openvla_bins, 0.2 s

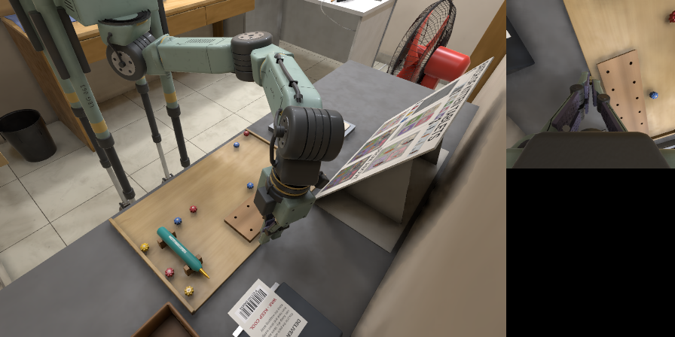R 30 121 534, -17 67 72, -46 -70 55, 4. Base. Camera 520, 3 -69 -72

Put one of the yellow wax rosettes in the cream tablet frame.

121 125 128 149 141 108 0 128 128 128
